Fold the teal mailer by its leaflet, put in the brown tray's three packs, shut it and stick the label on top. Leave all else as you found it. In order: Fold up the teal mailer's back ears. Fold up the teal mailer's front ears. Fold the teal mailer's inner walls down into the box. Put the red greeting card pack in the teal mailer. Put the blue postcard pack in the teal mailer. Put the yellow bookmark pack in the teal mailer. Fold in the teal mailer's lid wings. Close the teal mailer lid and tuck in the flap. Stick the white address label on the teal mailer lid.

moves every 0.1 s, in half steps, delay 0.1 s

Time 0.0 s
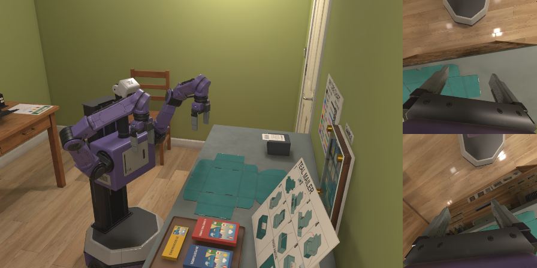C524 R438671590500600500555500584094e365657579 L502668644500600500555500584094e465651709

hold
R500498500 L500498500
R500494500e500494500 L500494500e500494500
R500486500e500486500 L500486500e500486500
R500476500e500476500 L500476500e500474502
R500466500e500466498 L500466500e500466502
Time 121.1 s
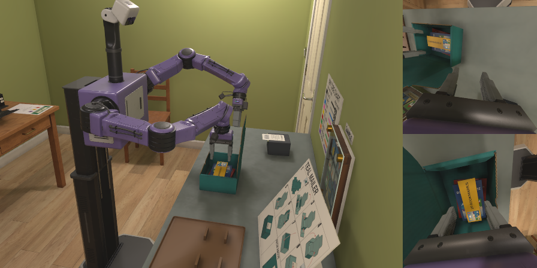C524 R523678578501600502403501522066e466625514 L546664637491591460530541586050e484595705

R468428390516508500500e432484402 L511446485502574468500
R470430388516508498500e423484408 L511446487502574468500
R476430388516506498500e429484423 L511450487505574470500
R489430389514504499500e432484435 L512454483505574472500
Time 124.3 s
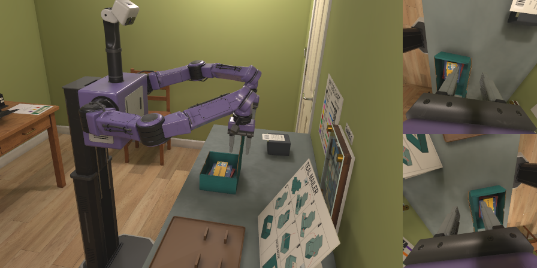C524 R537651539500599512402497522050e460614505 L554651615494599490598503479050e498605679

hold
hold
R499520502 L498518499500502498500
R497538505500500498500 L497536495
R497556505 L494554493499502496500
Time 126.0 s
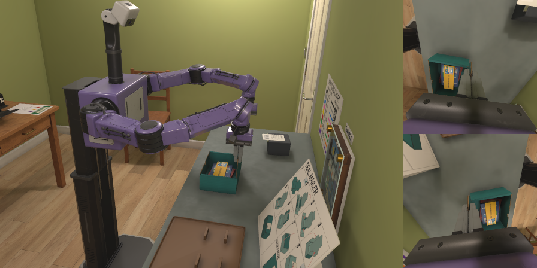C524 R537661540501599511402499522002e459620503 L553661614497599489597501478002e498610681

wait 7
R498498499 L498500499
hold
hold
hold
R485500506499526496500 L484500500500474498500
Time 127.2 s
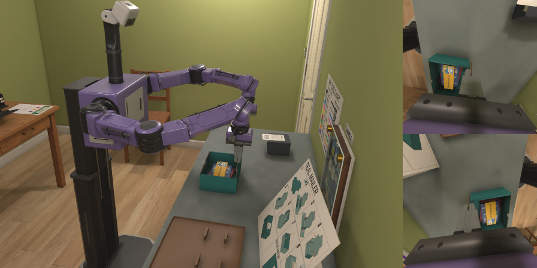C524 R536661540501599511402499522002e459620503 L553661613497599489598500478002e498610681

R472500511500552492500e470498462 L469500502499448494500
R461500518499574488500e460494455 L457502501496426491500e483476554
R458502521501582487500e460490456 L452502500495420489500e482478550
R459504527503584487500e465488466 L453504495494416491500e482482542
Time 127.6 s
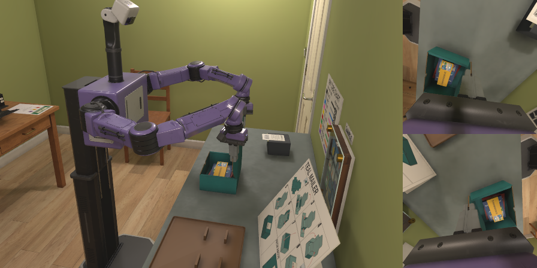C524 R532661541509599509412504548002e455619498 L548661614504599488600496506002e496607687

R462504530505584488500e470484472 L454504491492416492500e485478529
R467506531505582488500e479484481 L455506487490416492500e486474520
R469506533507582486500e484482487 L457506484490416492500e488470509
R472506536509582485500e490482494 L460506479488418493500e490470502
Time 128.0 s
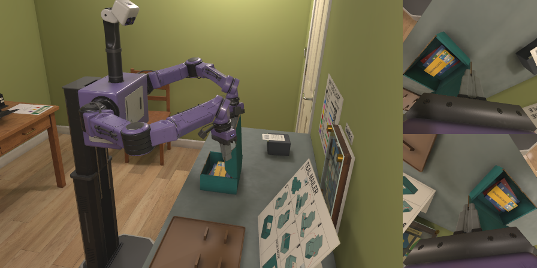C524 R526662546519598504444508583002e450617493 L541662613516598488586492551002e493604693

R476508537509582485500e498482499 L463508476486418493500e494470491
R481508538511582485500e503482505 L467508475484418494500e496468484
R485508539513582484500e509480510 L470508472483418492500e498468476
R489508538515580484500e512480514 L472508472482420492500
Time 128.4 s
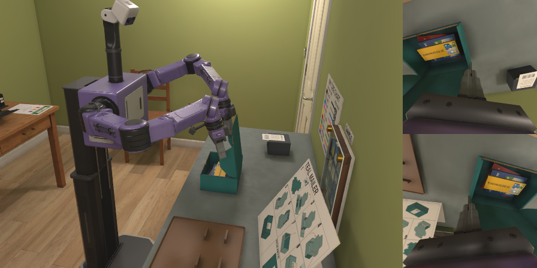C524 R523663551528596497489506599002e449614492 L535663609527596490553494585002e492599693

R488512536513574478500e512484514 L473512474481424488500
R479526530507554463500e498494499 L467526484478446470500
R464540521498532445500e483514484 L460540498480468452500
R454554514487508433500e474532471 L453554510484492436500
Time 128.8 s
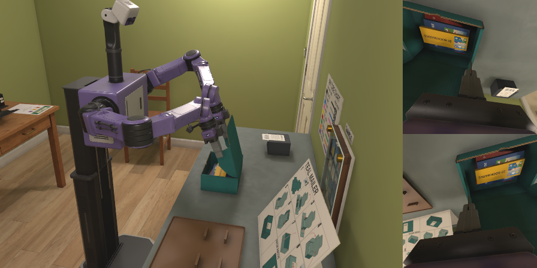C524 R521666557540591490527499596002e450612494 L531666605541591492516501599002e492594689

R451556508481494433500e477550473 L452558514487506433522
R462544505485490450500e483540482 L464544511494510450500
L478524503495508472500
hold
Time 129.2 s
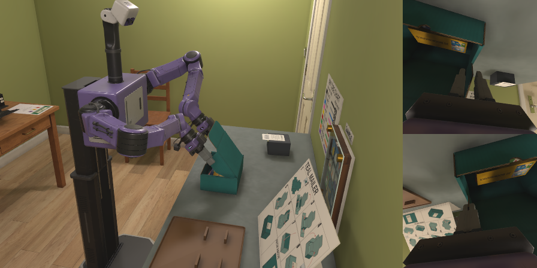C524 R514674558569570483525498597002e447618490 L524674607569571486519502598024e492596689

L494500501
R498500500500500500500 L480480509500502502500
L465462517496504509512
L466460529482506527500
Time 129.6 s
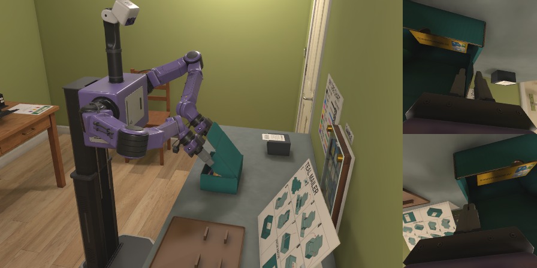C524 R513675558570569484525498597002e446619490 L523673608570570484520502598024e492596689

L478468536467506548500
R499500502 L494478543451506566500
L503482545441506575500
L509482543435506578500
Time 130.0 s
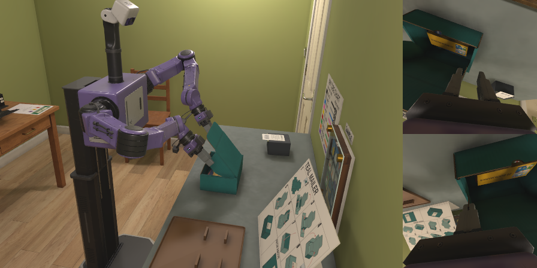C524 R513674558570569483525498597002e446618490 L519669614549581469519524595036e483597707

L512480538432506581500
L512476524432504581500e458568554
L512468505432504581500e486558524
L510464489432504581500
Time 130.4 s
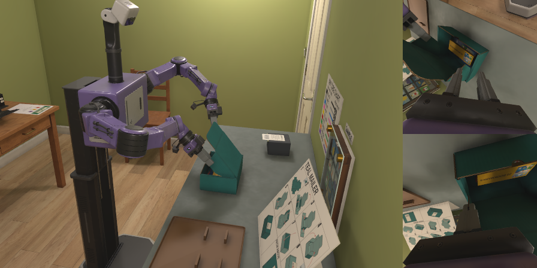C524 R513675558570569483525498597002e446618490 L520666619510578439501562579036e472609723

L509460479432504581500
L508458473432504581500
L509458471432504581500
L507460469432504581500
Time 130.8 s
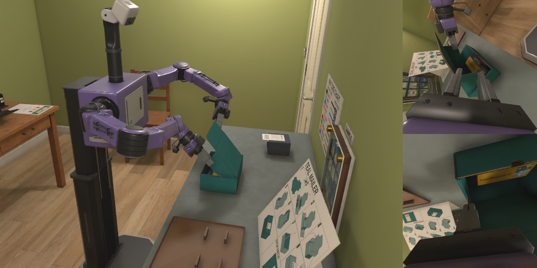C524 R513675558570569483525498597002e446618490 L521660616479548415470579553036e474616723

L507462469434504581500
L504464466439504575500
L500466461445502568494
L491472449461502549500e523550467
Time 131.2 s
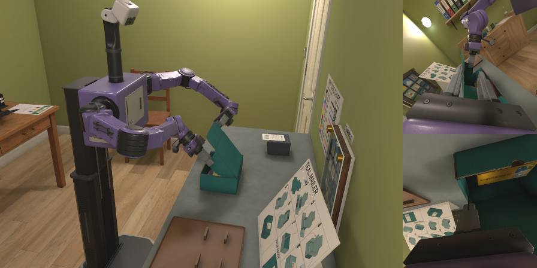C524 R513675558570569483525498597002e446618490 L521654611465503406436572526034e481624716

L483478440476500529482e521534470
L483486451489500513500
R500500500501500498522 L491492471495500505488
hold
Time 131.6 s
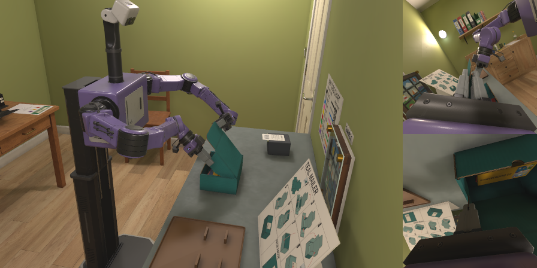C524 R513675558570569483525498597002e446618490 L519650603465484407425564517002e485630711

hold
R500498500500500500500 L498500499
hold
hold
hold
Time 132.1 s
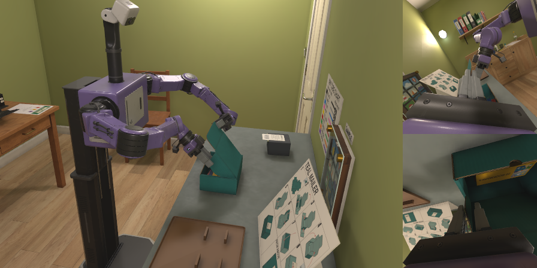C524 R513674558570569484525498597024e446618490 L519650602465484407425563517002e485630711

R479480497500496502500
R461462491501490506500
R453454462512482515500
R463460435525474527500 L498502499497500497500
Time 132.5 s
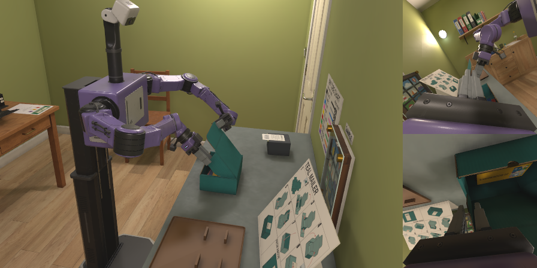C524 R509671557570570486522498598024e444617488 L519650602465484407425563517002e485630711

R497474422541466539500 L488512501493500473500
R533484428553460544500e397510458 L476524502487500448500
R572492441560458549500e463518485 L470534505481500426500
R595494453564456548500 L473538507479500417500
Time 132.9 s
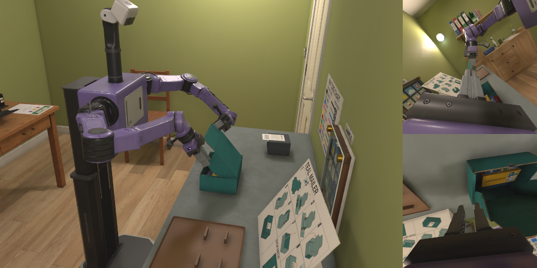C524 R509667546552584514506480598024e424616478 L517652602463487408437576515002e485630711

R607498465563456546500 L477540506480500414500
R607502483560458541540 L481542505480500412500
R599512523547462523540 L484544504480502412500
R590522564534466506540e608542570 L487544505480502412500
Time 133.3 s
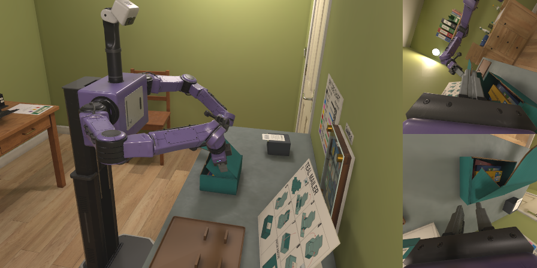C524 R525668541521583552493449586045e433619481 L512659603459496409479598505002e483632712

R583534599522470488500 L491544504480502412500e491516506
R577540617515474480500 L495542503480500412500
R570544621511478477500 L499540502479500410500
R561548612509482479500 L502540501479500410500
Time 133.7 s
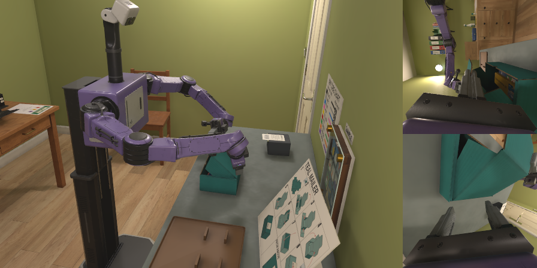C524 R539673555514574566477438575070e450626493 L511666603459506409527596494002e482634713

R538560583504486484500 L504540501480500412500
R515566552 L506536500481500416528
R500552525500498494500 L504526501487500439500
L502514500
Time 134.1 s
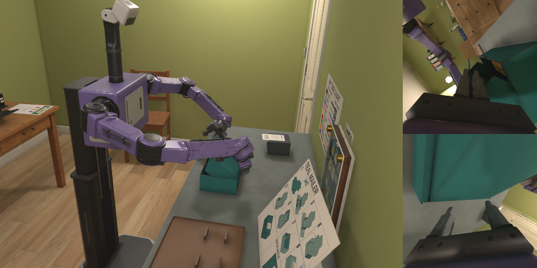C524 R545682569514571569466438571070e458632503 L512672603464514408568571484025e481636714

hold
L502500501502500501500
L504486517508500531500
L509470535516498562500
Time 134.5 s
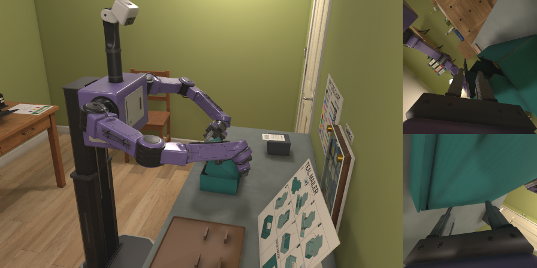C524 R545685569515571569465438571070e458633503 L512673604465516408574565483030e480636715

L510448549529492573500e484468525
R500500500 L507430552541484566500
L502408549558476543500
L493398539570472524470
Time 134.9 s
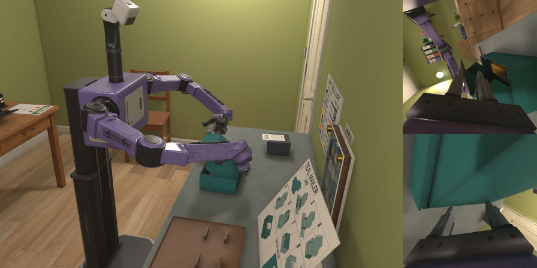C524 R545685569515571569466438571070e458633503 L513665611464518408545589500030e478632718

L489402513574472508500
L483420484571472503500
L479448441564474500500
L475474407556476500500e558430436
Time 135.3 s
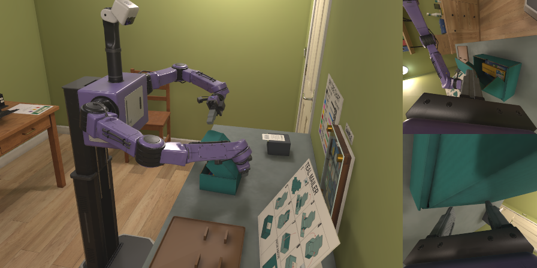C524 R545684569516571569466438571070e458633503 L511649611477555420536581546000e474615723

L471492384551480499500
L468498372548480500500
L467500370548482500500
L467500370548480500500e553394336
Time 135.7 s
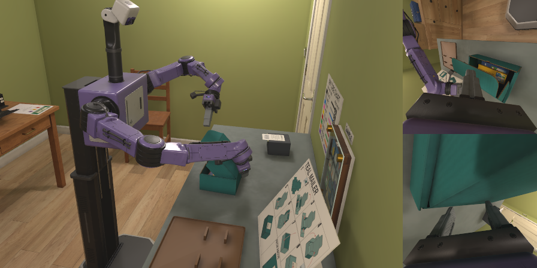C524 R545685569516571569466438571070e458633503 L507648594484574435530567568000e483605711

L465502371548480500500e535400320
L467502376545482499500e516414319
L473502410532486498500
L485500448
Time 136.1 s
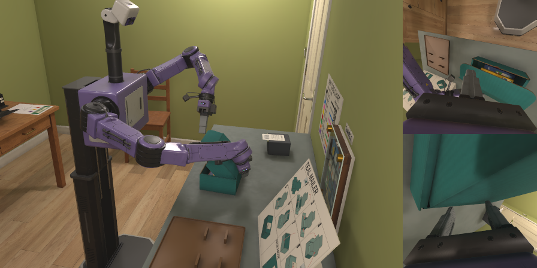C524 R545685569516571569466438571070e458633503 L502648574490589455522546586000e490589684

L493500481
hold
hold
hold
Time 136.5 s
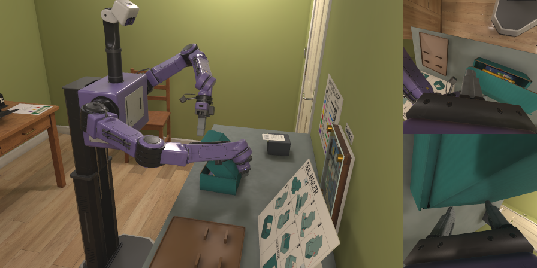C524 R545685569516571569466438571070e458633503 L501648570491591459520542589000e490584674

R494500491502516510500e488502486 L494524501500506502500
R488500486504532517500 L489548505500510500500
R491500488504532517500 L486568510500510498500
R494498493 L487576507496506493500
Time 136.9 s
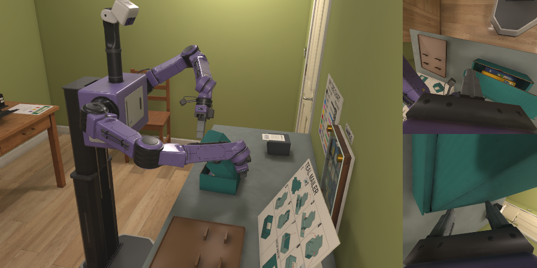C524 R544685568518571568476436573070e457633502 L500653570490591459523542588000e491586674

R496498499500502500500 L491578504494498485500e506510500
R494500500498492492500 L498578500492492477500
R494500501497486486500 L510576498492486469500
R494502501496484484500 L519574493492484467500
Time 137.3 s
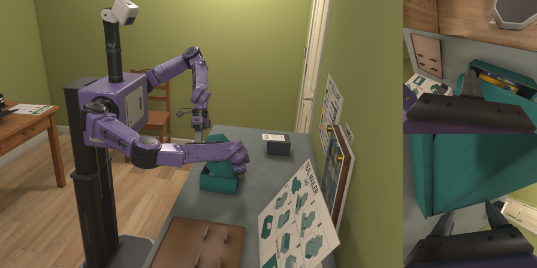C524 R543684568520571568478436573070e455633500 L499665571498590457526542587000e492588674

R492502502494484485500 L532566490492486469500e483470451
R492502500494482485500 L540560488494490477500
R490506501493478481500 L533552492496494484500
R488508503492472475500 L516544498498496492500
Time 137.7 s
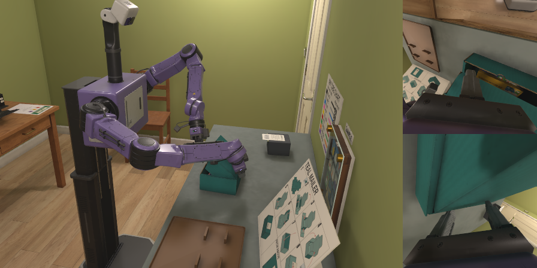C524 R542684568520571568466440573070e454633499 L503676569516587453526542587000e490584667

R484510502491468471500 L500540502
R482510502491468471500 L495534503
R486510501491476480500 L495524503
R492508502
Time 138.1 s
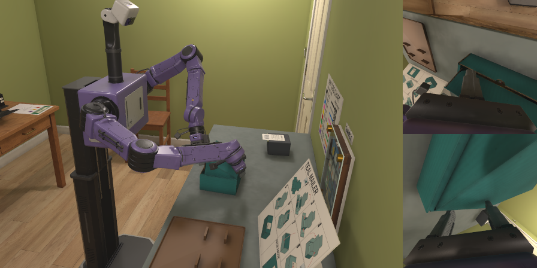C524 R540684568520570568446449568070e453634497 L503683569518586453526542587000e490584662

R498508500497494495500 L502506500
hold
hold
hold
